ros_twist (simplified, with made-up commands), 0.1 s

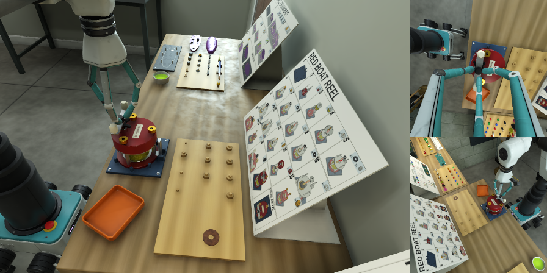R 438 -8 143, 0 0 -100, 94 -34 0, 21, tips 0 -19 200, 12 11 199, -13 10 199. Base. Camera 662 -470 530, -2 73 -68, 99 8 6

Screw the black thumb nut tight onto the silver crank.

twist: {linear: {x: 0.002, y: 0.003, z: 0.005}, angular: {x: 0.02, y: 0.01, z: 2.20}}
gripper: {position: 0.025}
thumb: {thumb_x: 0.000, thumb_y: 0.000, thumb_z: 0.000}
index: {index_x: 0.016, index_y: -0.002, index_z: 0.000}
middle: {middle_x: 0.000, middle_y: 0.000, middle_z: 0.000}
cmd_vel: {linear: {x: 0.000, y: 0.000}, angular: {z: 0.00}}
